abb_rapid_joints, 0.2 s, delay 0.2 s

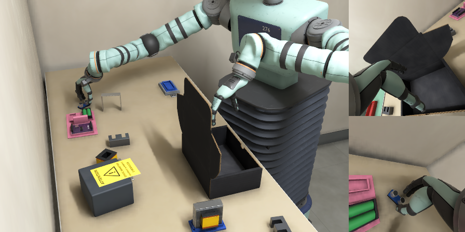R joints 56 43 -27 72 67 -134 144, 608 -402 827, -1 0 -100, 16 -99 0, 32, tips 12 17 105, 18 61 105, 4 62 106. L joints 84 74 -62 131 91 -99 108, 480 183 975, 0 0 -100, -100 0 0, 81, tips 13 10 103, 18 -89 104, 3 -89 105. Torso joints 194. Base. Camera 1193 813 1542, -55 -65 -52, -76 65 -1
T_ROB_R: MoveAbsJ [55.7,42.8,-26.7,71.6,66.6,-134.4,143.9], vmax, fine, tool0;
T_ROB_R: g_MoveTo 31.6;
T_ROB_R: Set_thumb [12.4,17.2,104.6];
T_ROB_R: Set_index [17.6,61.1,105.0];
T_ROB_R: Set_middle [3.7,61.6,105.6];
T_ROB_L: MoveAbsJ [84.2,74.4,-61.5,131.0,91.4,-98.5,108.4], vmax, fine, tool0;
T_ROB_L: g_MoveTo 80.6;
T_ROB_L: Set_thumb [12.7,10.3,103.3];
T_ROB_L: Set_index [17.8,-89.0,104.3];
T_ROB_L: Set_middle [3.4,-89.5,105.3];
Set_torso [194.1];
Set_base [0.0,0.0,0.0];

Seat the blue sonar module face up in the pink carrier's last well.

T_ROB_R: MoveAbsJ [55.1,42.9,-27.1,71.6,65.5,-132.7,143.5], vmax, fine, tool0;
T_ROB_R: g_MoveTo 28.5;
T_ROB_R: Set_thumb [12.4,20.2,104.6];
T_ROB_R: Set_index [17.6,59.1,106.0];
T_ROB_R: Set_middle [3.7,58.6,105.6];
Set_base [-0.1,-0.1,0.0];
